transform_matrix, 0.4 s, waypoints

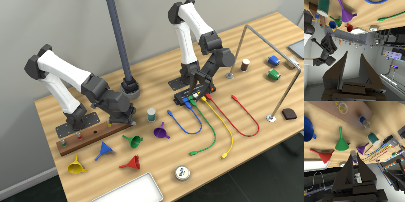R 224 -123 122, 18 51 -84, -71 66 25, 14. L 288 167 183, 36 -85 -40, 92 40 -3, 38. Camera 839 -320 1076, -54 29 -79, 47 88 0
right matrix: -0.686 -0.705 0.178 0.224 -0.551 0.664 0.505 -0.123 -0.475 0.249 -0.844 0.122; gripper: 0.014
left matrix: -0.180 0.917 0.356 0.288 0.356 0.398 -0.845 0.167 -0.917 -0.026 -0.398 0.183; gripper: 0.038

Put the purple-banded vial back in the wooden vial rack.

right matrix: -0.363 -0.915 0.178 0.242 -0.545 0.363 0.756 -0.099 -0.756 0.177 -0.630 0.141; gripper: 0.013
left matrix: 0.008 0.999 0.038 0.280 0.261 0.034 -0.965 0.087 -0.965 0.018 -0.260 0.189
